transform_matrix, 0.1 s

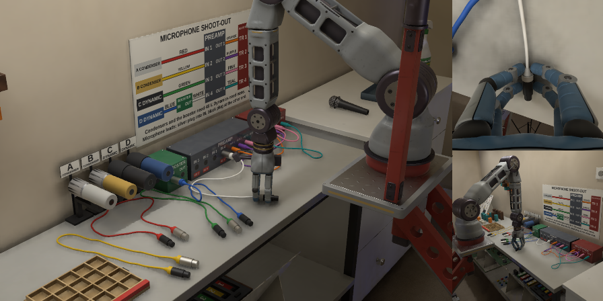R 569 63 16, 0 0 -100, 51 -86 0, 8, tips 18 -11 147, 18 13 147, -18 16 147, -18 -16 147. Base. Camera -308 1359 866, 56 -72 -41, -79 -62 0
matrix: 0.860 0.510 -0.004 0.569 0.510 -0.860 -0.001 0.063 -0.004 -0.001 -1.000 0.016; gripper: 0.008; thumb: 0.018 -0.011 0.147; index: 0.018 0.013 0.147; middle: -0.018 0.016 0.147; ring: -0.018 -0.016 0.147
base: 0.000 0.000 0.000

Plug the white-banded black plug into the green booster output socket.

matrix: 0.860 0.510 -0.003 0.569 0.510 -0.860 -0.002 0.063 -0.004 0.000 -1.000 0.016; gripper: 0.000; thumb: 0.018 -0.008 0.147; index: 0.018 0.008 0.147; middle: -0.018 0.017 0.147; ring: -0.018 -0.018 0.146
